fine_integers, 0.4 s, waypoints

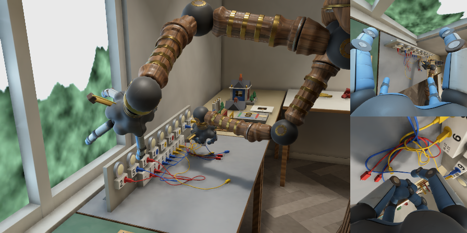R 700 -377 74, 13 -63 -76, 15 -75 64, 0, tips 0 18 152, 22 0 179, 0 -24 110, -22 0 179. L 704 455 438, 61 -61 -51, 56 -13 82, 195, tips 0 110 179, 110 0 179, 0 -110 179, -110 0 179. Base. Camera 186 1275 747, 37 -88 -29, -93 -38 -3
69976,-37732,7420,24313,2408,947,0,0,1826,15155,2208,-14,17905,0,-2359,10976,-2224,-33,17874,70415,45547,43848,18084,11035,2836,19540,0,10972,17885,10980,1,17880,0,-10981,17880,-10983,2,17879,0,0,0

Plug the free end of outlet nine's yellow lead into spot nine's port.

67439,-37928,7351,24237,-3509,-1276,0,0,2249,14655,2202,-7,17909,1,-2621,11374,-2242,12,17797,70339,45490,43911,18104,11005,2824,19540,0,10972,17885,10980,1,17880,0,-10981,17880,-10985,2,17878,59,-13,9
